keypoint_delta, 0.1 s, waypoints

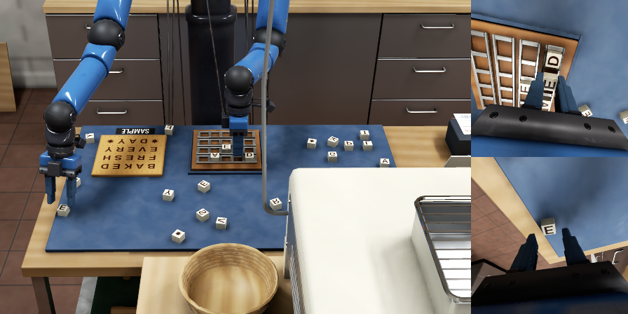R -445 1144 1397, -6 95 -30, 98 0 -19, 44. L 13 1133 1615, 0 100 0, 1 0 -100, 23. Base. Camera 1203, 0 58 81, 100 -1 0

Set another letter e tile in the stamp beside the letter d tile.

R500517500501500499501500500 L501517500501500521501500478 B500499500
